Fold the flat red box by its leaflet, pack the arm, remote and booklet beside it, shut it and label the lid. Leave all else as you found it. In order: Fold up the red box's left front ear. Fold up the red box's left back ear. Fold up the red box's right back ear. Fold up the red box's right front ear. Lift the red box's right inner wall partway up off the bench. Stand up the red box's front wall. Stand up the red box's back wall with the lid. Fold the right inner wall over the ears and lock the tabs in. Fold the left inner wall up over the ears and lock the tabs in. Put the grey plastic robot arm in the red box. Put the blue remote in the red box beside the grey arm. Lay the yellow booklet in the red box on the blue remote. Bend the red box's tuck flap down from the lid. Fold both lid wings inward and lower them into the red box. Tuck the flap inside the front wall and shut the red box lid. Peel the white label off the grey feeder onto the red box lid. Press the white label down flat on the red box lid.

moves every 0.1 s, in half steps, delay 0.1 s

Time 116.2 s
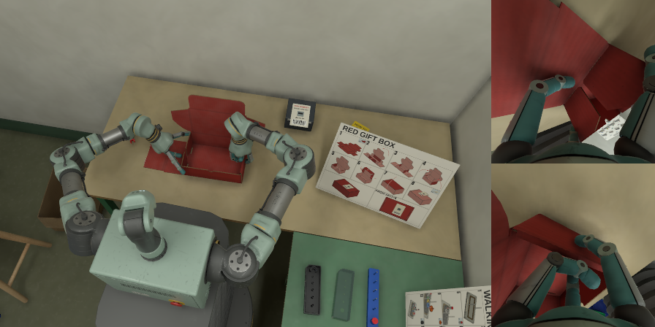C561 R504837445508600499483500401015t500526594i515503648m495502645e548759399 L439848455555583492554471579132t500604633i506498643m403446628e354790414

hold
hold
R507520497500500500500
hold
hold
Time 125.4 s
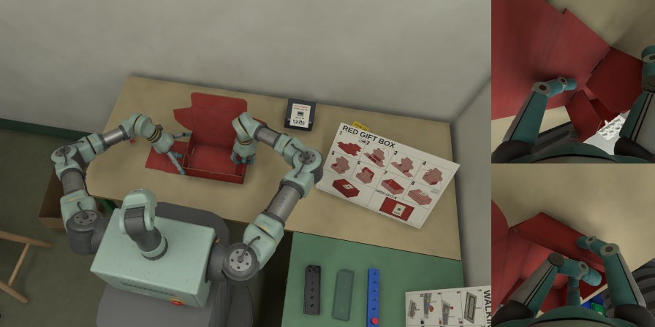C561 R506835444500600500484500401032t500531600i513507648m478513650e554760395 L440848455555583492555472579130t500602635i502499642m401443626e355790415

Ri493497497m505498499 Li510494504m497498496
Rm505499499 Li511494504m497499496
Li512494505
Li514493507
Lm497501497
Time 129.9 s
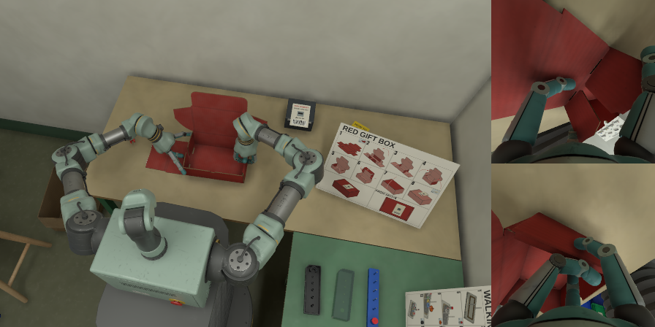C561 R507835445500600500483500401020t500531600i510504647m489505648e555760395 L441848456555583493554472579131t500602635i503497643m400442624e355790415

Li514494506m511507512
hold
Li515495506
hold
hold
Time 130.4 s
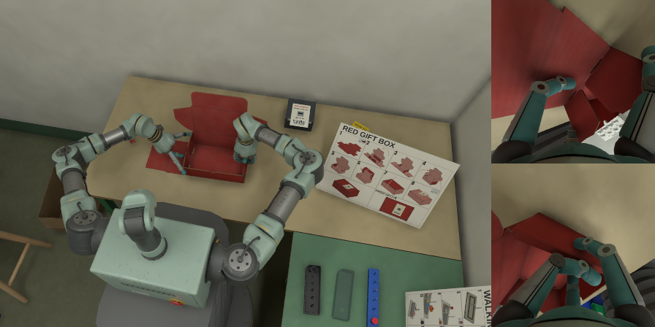C561 R507835444500600500483500401020t500531600i510504647m489505648e555760395 L441848455555583492553472580130t500602635i504499643m404441627e355790415

Li514493506
hold
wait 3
R497502503499498498500 L508514494
R499506507499498494500 L506514495
R499512507498498492500 L505514496
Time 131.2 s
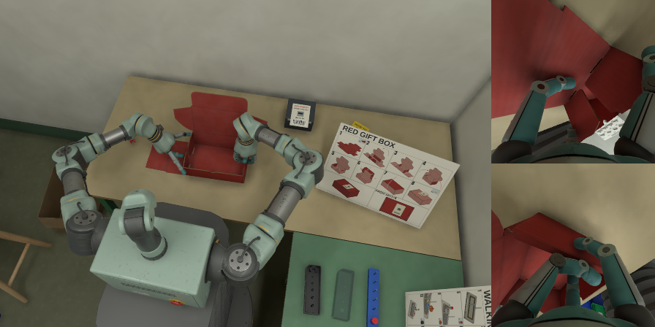C561 R507835444501600500483500401020t500531600i510504647m489505648e554760395 L441848455555583492553473580130t500603635i504499643m404441628e355790415

R498516505498498492500 L503514497
R497522503499498494500
R496526502i494495497
R496528502i492492496
R497528499
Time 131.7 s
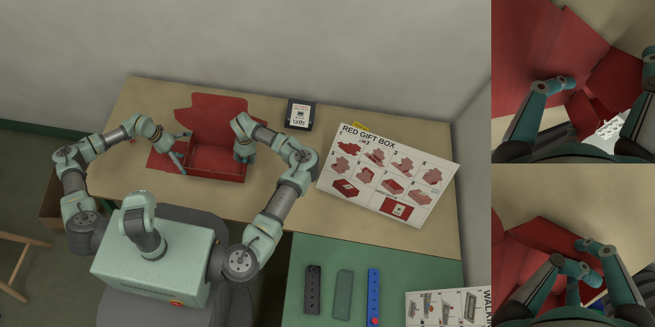C561 R508837445506600500485500401021t500532596i509506646m488505648e551760397 L441848455555583492553472580129t500603634i504499643m406442629e355790415

R498526496i490493495
Ri488494493
Ri486495492
L503514497
hold
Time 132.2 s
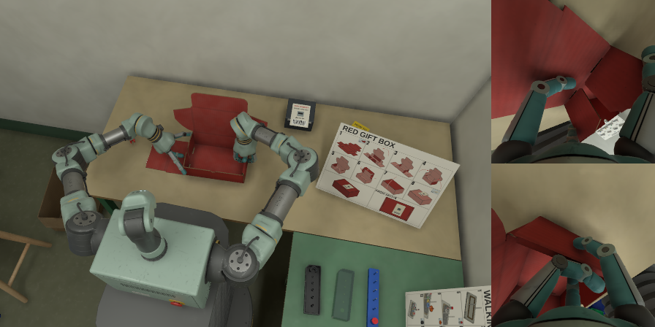C561 R508838446505600499485500401021t500533592i510503646m489505647e551760397 L441848455555583492554472580128t500603635i504499643m406443630e355790415

Li511492505m505506506
Ri492499497 Li512490506m506506507
R498522495i487499495 Li511489506m507506507
R496526495501500497500i485500494 Li511488506m508506507
R498530495i484501493 Lm506505506
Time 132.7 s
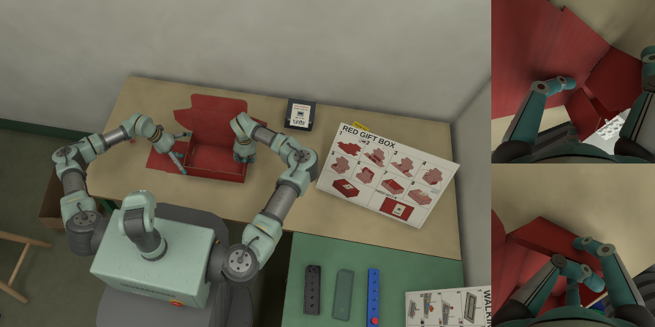C561 R508838446505600499485500401021t500533592i510503646m489504647e551760397 L441848455555583492554472579126t500602635i504499642m409445633e355790415

R498534495i482501492 Li511487506m502504503
R497536493i482502492
hold
hold
hold
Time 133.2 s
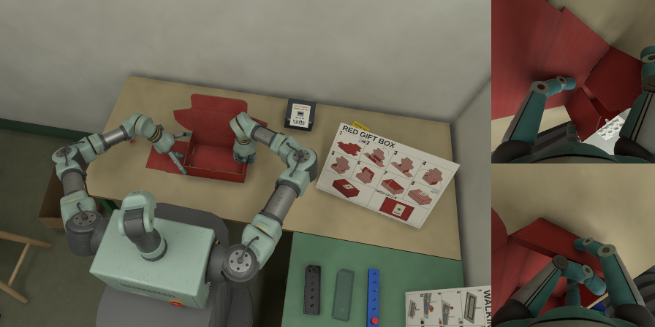C561 R508838446506600499484500401022t500534589i509505646m489505647e551760398 L441848456555583492554471579124t500602635i503498642m411445634e355790415

hold
hold
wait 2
R496534491499500498500
R496538491
R496540491
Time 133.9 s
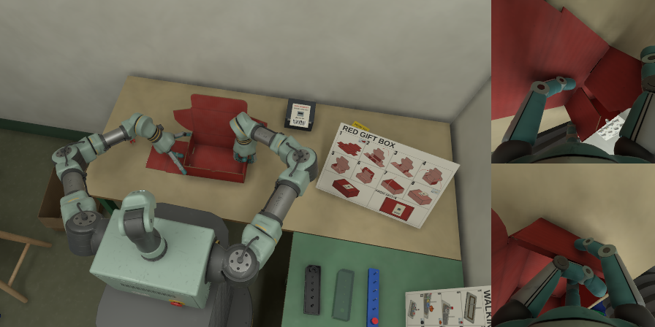C561 R508838447506600499484500401022t500534587i509506646m488505647e550761398 L441848456555583492554471579124t500602635i503498642m411445634e355790415

R496540491499498498500
hold
hold
hold
R495540489
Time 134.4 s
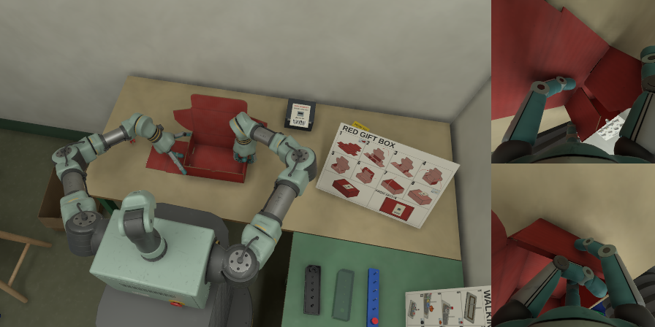C561 R508839447507600499485500401022t500535587i509506646m488505647e550761398 L441848456555583492554471579124t500602635i503498642m411445634e355790415

R495542489
R496544491
R496542491
R495534489
R495526489500500500500
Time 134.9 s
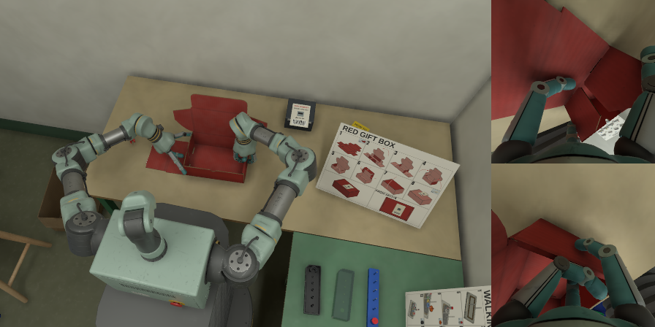C561 R508839447507600499485500401022t500534585i509506646m489505647e550761398 L441848456555583492554471579124t500602635i503498642m411445635e355790415

R495516489
R495508489
R495504489501500502500
R496500491502500504500 Li514494506m504505505
R497500493 Lm506505506
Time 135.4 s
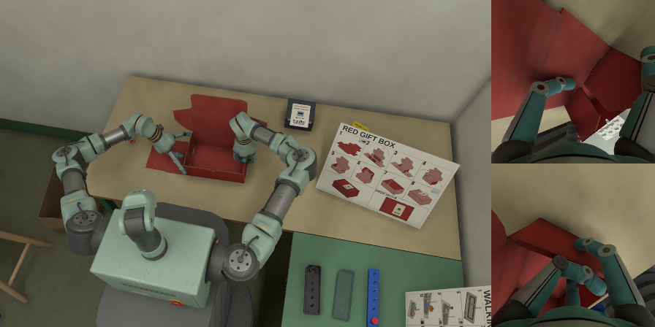C561 R508838446507600499485500401022t500534590i509505647m488504647e550760398 L441848456555583492554471579124t500602635i503497642m411445634e355790415

R497500493i492496496 Li515495506m508505506
Ri487495493 Lm508505507
Ri486495492 Lm506505505
Ri485497492m508499496 Lt500498501m503505503
Ri484499492
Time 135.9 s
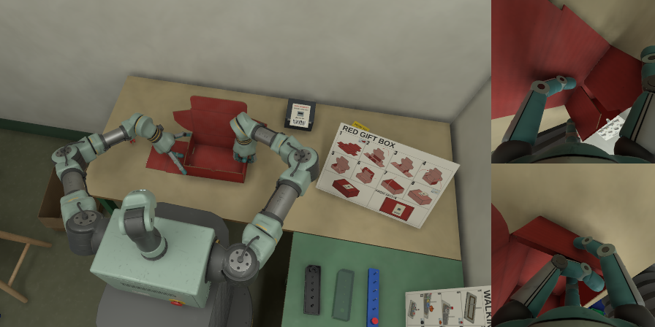C561 R507837446505600499484500401021t500533593i510503647m489503647e551760397 L441848455555583492554472579121t500602635i504499642m417446638e355790415

Rt500500499i505505500m494503500
hold
Ri506504499m494504499
Rt500500501i506503499m494504499
Ri507503499m493504499
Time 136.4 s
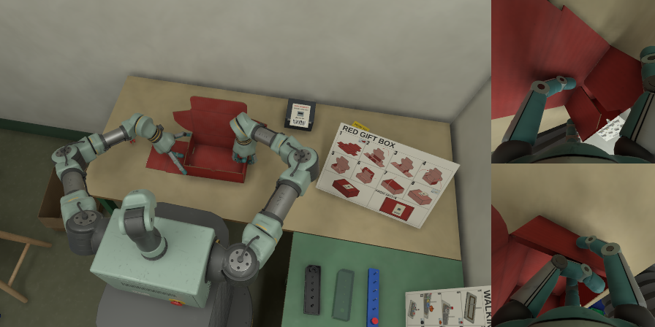C561 R507838446505600499484500401028t500533592i514507647m484505647e551760397 L441848455555583492554472579120t500601635i504499642m417446638e355790415

Ri509504501m491505501
Ri510505502m490506502
Ri511505502m489506502
Ri510505501m490506501
Ri509505500m491505500
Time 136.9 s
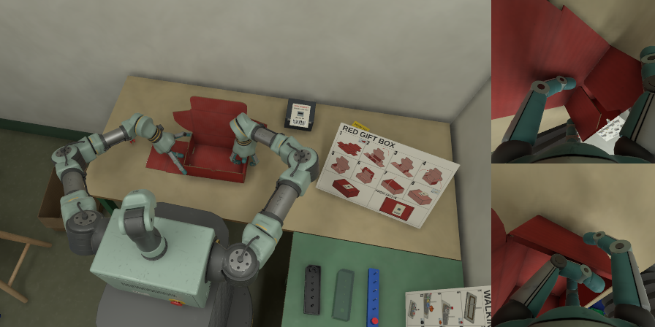C561 R507838445505600499485500401046t500533592i527513647m472513647e551761397 L441848455555583492554471579120t500601635i504499642m417446638e355790415

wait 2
Ri502501500
Ri501501500
R502500499
R502494499502500504500
R502484499502500508500
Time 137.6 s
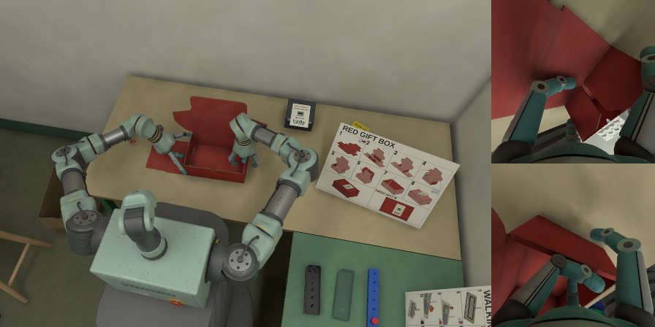C561 R507838446505600499484500401060t500533592i536518647m463518647e551760397 L441848455555583492554471579120t500601635i504499642m417446638e355790415

R502476499502500510500m500501500
R502472499502500508500i500502500m500502500 Li512491506
R502478499 Li512490506
Ri500502499m501502499
Li512489506
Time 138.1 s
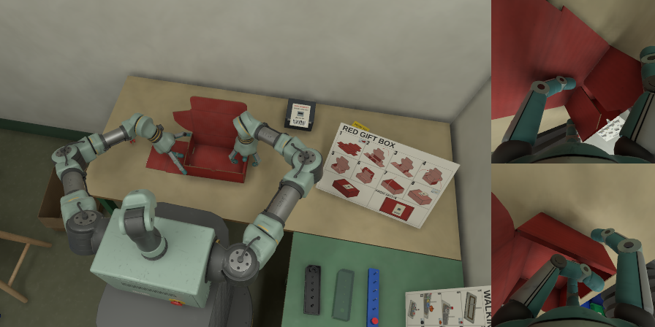C561 R507834446500600500485500401060t500533593i536519647m464519647e554759395 L441848455555583493554471579120t500601635i504498642m417446638e355790415

hold
hold
hold
R501478497
R501460497
R500446500
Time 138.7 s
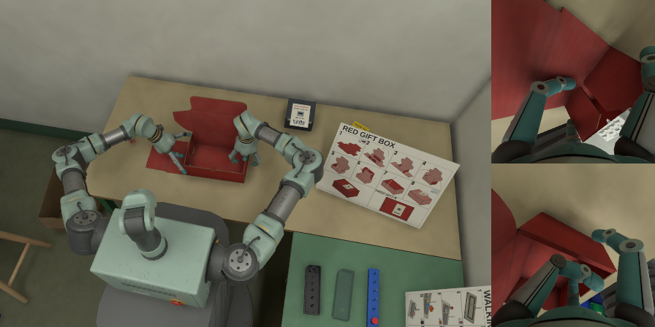C561 R507834445500600500484500401060t500533593i536520646m465520646e554759395 L441848456555583493554471579121t500601635i503498642m416446638e355790415

R499452498
R500466500
hold
hold
hold
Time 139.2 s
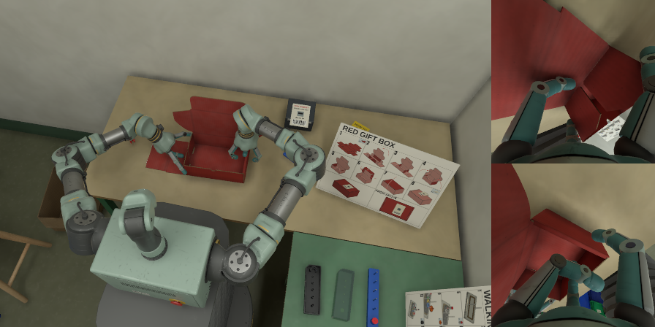C561 R507825446500600500485500401061t500533593i536520646m465520646e555753395 L441848456555583493554471579121t500601635i503498642m416446638e355790415

hold
hold
Rt500492522i508505500m492505500
Rt500492523
Rt500490522
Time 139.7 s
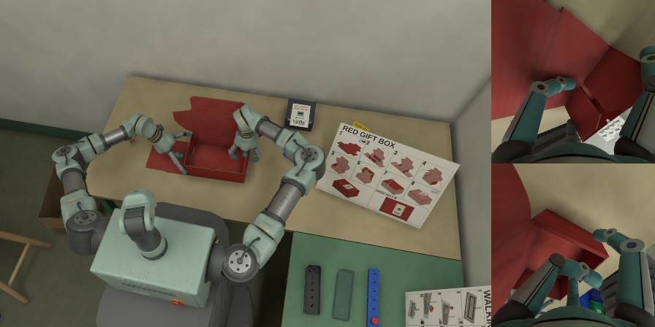C561 R507825446500600500484500401064t500530605i539522647m461522647e555753395 L441848456555583493554471579121t500601635i503498642m416446638e355790415

Rt500488516
Rt500486516
Rt500486513
Rt500490506
Rt500491503
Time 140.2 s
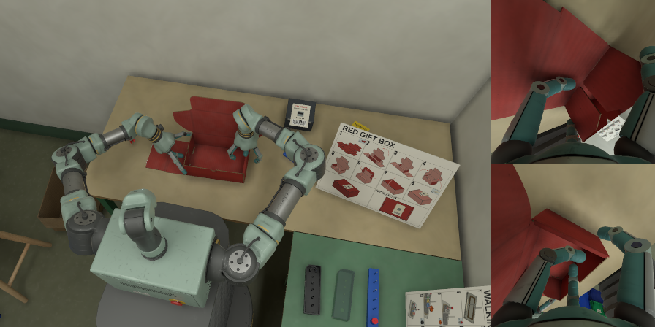C561 R507825446500600500484500401057t500509632i543525646m457525646e555753395 L441848456555583493554471579121t500601635i503498642m416446638e355790415

Rt500491503
Rt500491502
Rt500491502
Rt500491502
Rt500491501
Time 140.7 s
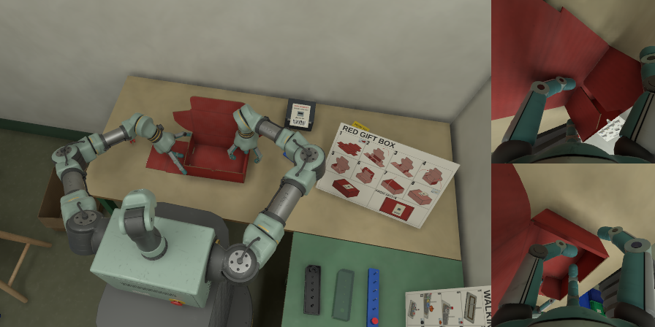C561 R507825446500600500484500401052t500497634i543525646m457525646e555753395 L441848456555583493554471579121t500601635i503498642m416446638e355790415

Rt500489503
R488496499499512503500t500479510
R465492501500536504500t500476510
R440488503500560509500t500477508
R425486504500576509500t500480503
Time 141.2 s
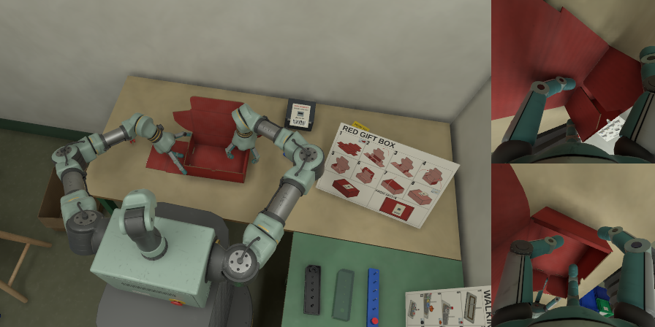C561 R504824446498600500473500404070t500471645i544525646m457525646e554754395 L441848456555583493554471579121t500601635i503498642m416446638e355790415

R431502503498570510500t500482501
R450532501499552507500
R471562500500530504500
R489580501
R497582499501504502500
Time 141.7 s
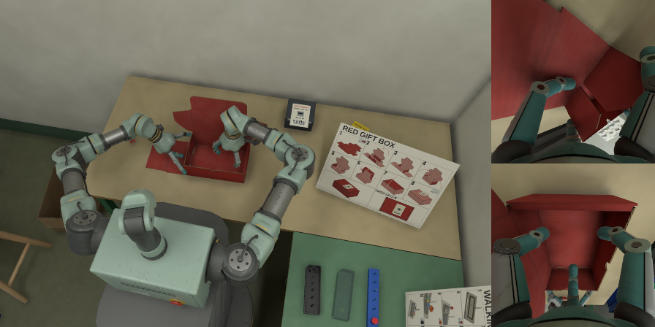C561 R492830447494600501438497422084t500450647i544525646m457525646e548760399 L441848456555583493554471579121t500601635i503498642m416446638e355790415

R500580500
R500566500
R499550498
R502534499
R502528499
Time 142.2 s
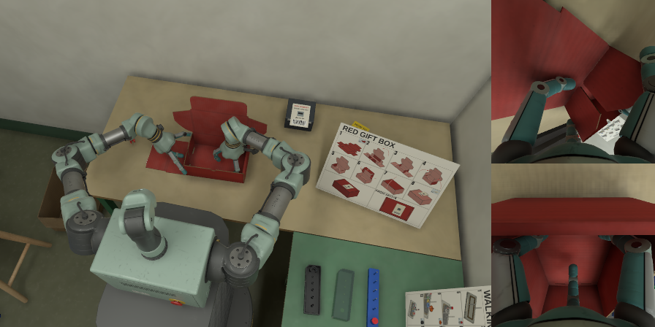C561 R492845447493600501437496422084t500450647i544525646m457525646e546770399 L441848456555583493554471579121t500601635i503498642m416446638e355790415

R502526499
R501526497
R501524497t500499500
Rt500498499i500500502
Rt500497500i498500503
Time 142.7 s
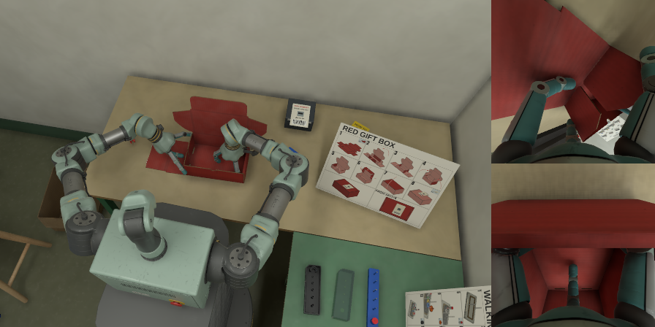C561 R492847447494600501437497422084t500450647i544525645m457525646e545773399 L441848455555583493554471579120t500601635i504498642m416446638e355790415

Ri495499503
Rt500497501i493499503
Ri493499503
L502512495
R504524498 L496496495
L486482498
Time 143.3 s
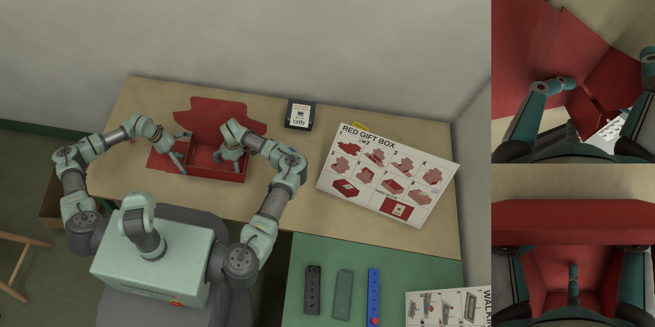C561 R492847447495600500437497422084t500449647i544524647m457525646e544772399 L441848455555583493554471579120t500601635i504498642m416446638e355790415

L463474501
L440470508i513495504m500503501
L418470509i514498503m501501501
L404468506i504502500
L394466504i496502499
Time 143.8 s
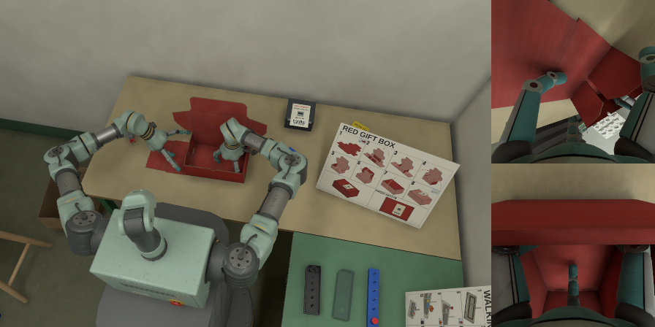C561 R492847447495600500437496422084t500450647i544525647m457525646e544772400 L432844456555583492554472579129t500600636i519489648m418450640e349787413

L393464502i493502498
L406466501i494502499
L426474501
L456482500
L480492500
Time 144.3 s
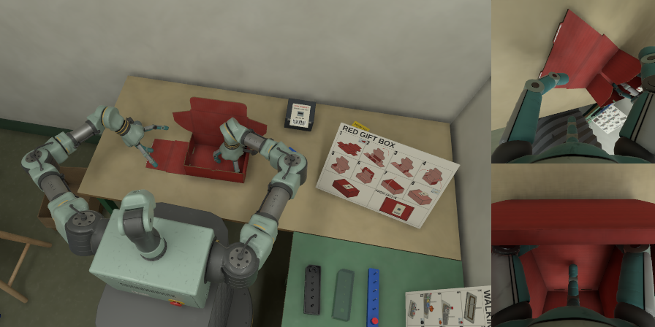C561 R492847447495600500437497422084t500450647i544525647m457525646e544772400 L411837457555583492554472580125t500600636i514492647m419450641e337780405

L496496500
hold
hold
Lt500472511i540477502m519514506
Lt500481510i555468500m510509505
Lt500489507i542475501
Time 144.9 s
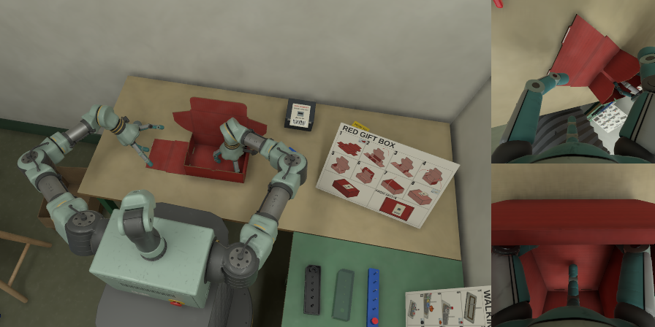C561 R492847447495600500437496422084t500450647i544525647m457525646e544772400 L408836457555583492554472580121t500586643i531482651m429457645e336779404

Lt500501502i526485496
Li512493496
hold
Lm500500501
Li502499499
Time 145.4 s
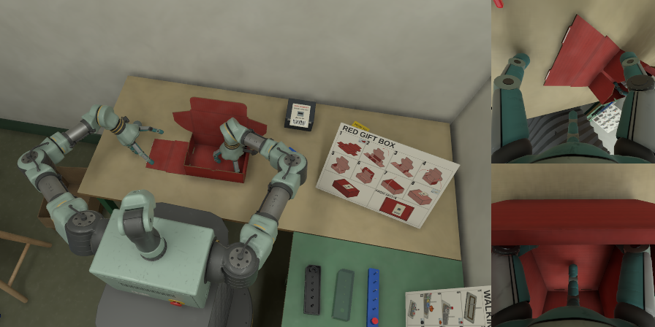C561 R492847447495600500437496422084t500450647i544525647m457525646e544772400 L408836457555583492554472580142t500583647i569460647m429459646e336779404

hold
L504494500489488501500
L506488499470468501500
L507480501452450500500
L509476500443440500500
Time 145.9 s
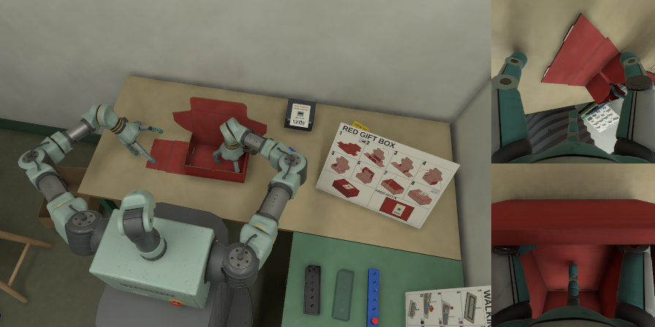C561 R492847447495600500437496422084t500450647i544525647m457525646e544772400 L409835457556582490545480587142t500582647i570459646m429459647e336779405

L509474500439436501500
L509474500439434501500
L509474500439434501500
L509476500439436501500
L508476498439436501500
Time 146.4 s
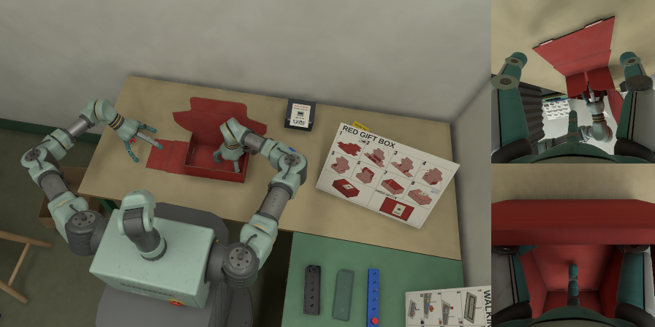C561 R492847447495600500437496422084t500450647i544525647m457525646e544772400 L410830457563576483500522598142t500582647i570459646m429459647e338779407

L508476498439436501500
L508476498439434501500
L508476498438434500500
L508476498438434500500
L508476498438436500500
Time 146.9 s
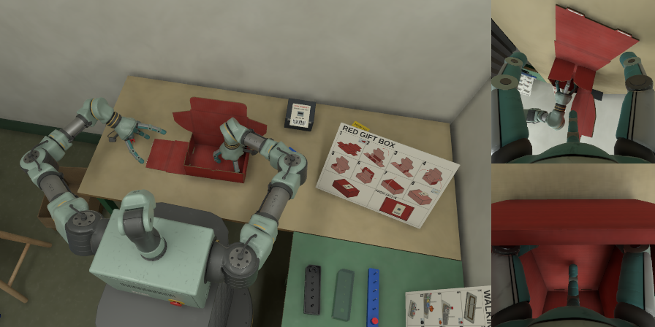C561 R492847447495600500437496422084t500450647i544525647m457525646e544772400 L412825457571568482459561568142t500582647i571459646m429459647e337780406

L508476498439436501500
L510476498439436501500
L510480498450446501500
L506486499467466500500
hold
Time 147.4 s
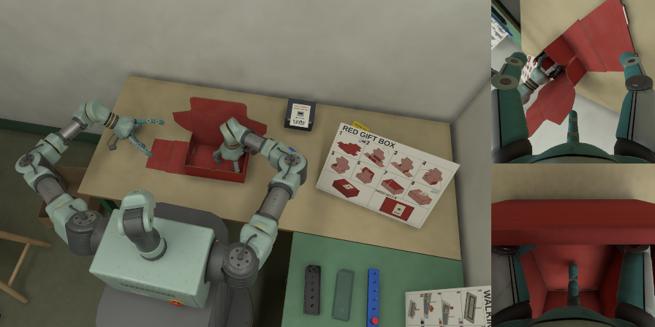C561 R492847447495600500437496422084t500450647i544525647m457525646e544772400 L414820456578562488439579512142t500582647i571459646m429459647e334780402

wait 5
L504498498
hold
hold
hold
L504522498
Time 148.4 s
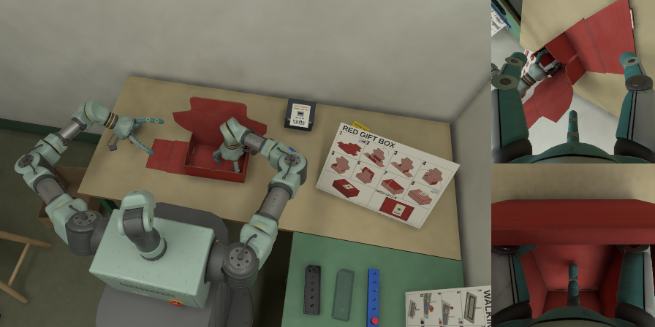C561 R492847447495600500437496422084t500450647i544525647m457525646e544772400 L414820456578561488439579509142t500582647i571459646m429459647e334780402

L506546499
L508562498
L508558498
L508546498
L508532498
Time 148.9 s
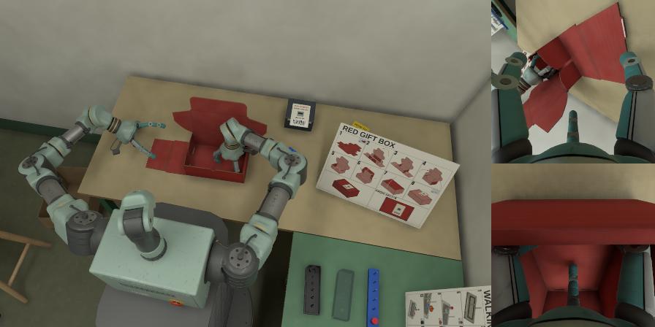C561 R492847447495600500437496422084t500450647i544525647m457525646e544772400 L415829456578561488439579509142t500582647i571459646m429459647e336785402

L511516499
L513506499
L516502497
L518502496
L520502495
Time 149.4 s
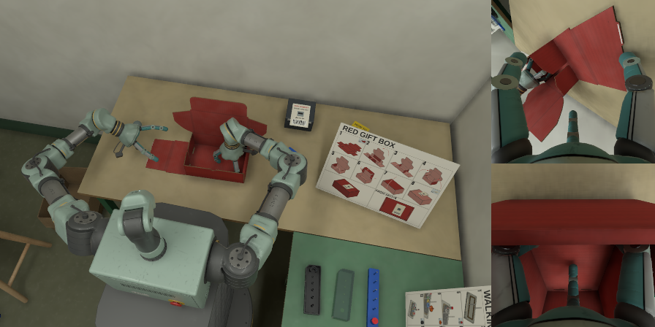C561 R492847447495600500438496422084t500450647i543525647m457525646e544772400 L416832456578562489439579509142t500582647i571459646m429459647e336786402

L520500495
L520496495500500500500t500499500
L518490496500500500500
L518484496500500504500t500497501
L518476496501500506500t500495502
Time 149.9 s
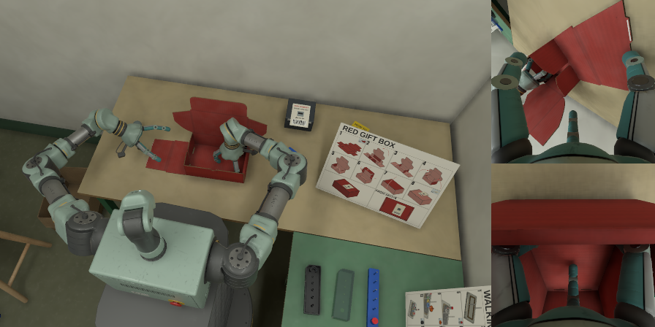C561 R492847447495600499437496422084t500450647i544525647m457525646e544772400 L419832456576564489437577509142t500586645i571459646m429459647e337786403

L522470495501502511500t500493503
L526468495501502513500t500491503
L532466494503500516500t500490503
L539464493504500518500t500489504
L547464492504500518500t500488504
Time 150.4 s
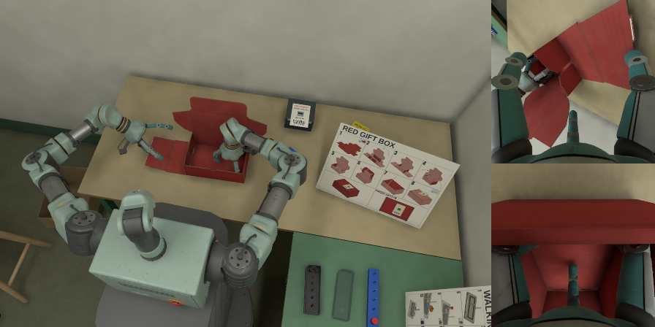C561 R492847447495600499437496422084t500450647i544525647m457525646e544772399 L421827455570570490430571510142t500588644i571459646m429459647e338781406

L550466490501502517500t500487505
L555472490502500519500t500486505
L559476490502500519500t500485506
L563482489502500519500t500485506
L563488489501502517500t500484505
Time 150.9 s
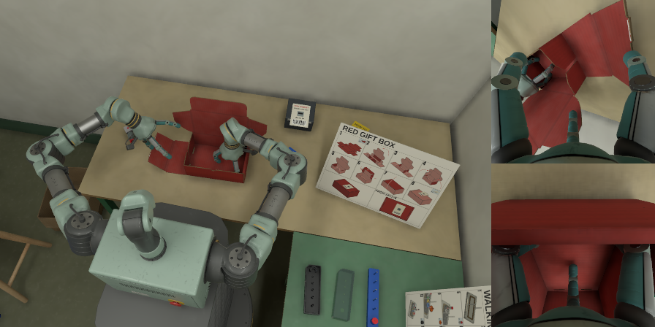C561 R492847447495600500437497422084t500450647i544525647m457525646e544772399 L431820454556582492419557512142t500585645i571459646m429459647e346774414

L549496491502502510500t500485505
L530502493t500486504
hold
Lt500493502
Lt500497501
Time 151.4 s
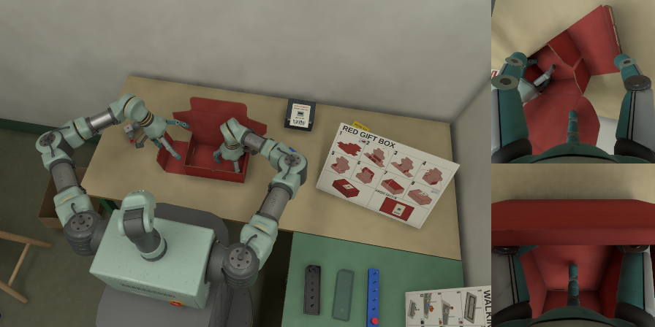C561 R492847447495600500438496422084t500450647i543525647m457525646e544772400 L437818453549587494414549513142t500573649i571459646m429459647e350772418

Lt500500501
Lt500502500
L486488502496502486500t500503499
L456462505494502472500t500502499
L422460512493500461500t500502499
